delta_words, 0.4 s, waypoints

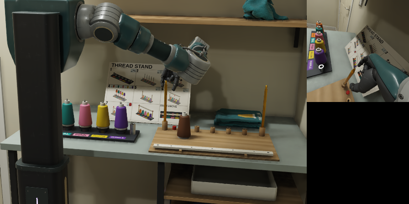R 73 393 1755, -24 96 -14, -62 -4 79, 40, tips 15 9 125, 15 84 125, 6 44 74, -10 40 66, -22 39 59. Base. Camera 602, 1 26 97, 100 -2 0

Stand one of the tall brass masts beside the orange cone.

R right 6 down 36 away 2 ccw 6 close 1t500500500i500500500m500499499r500500500l500500500 B500500500
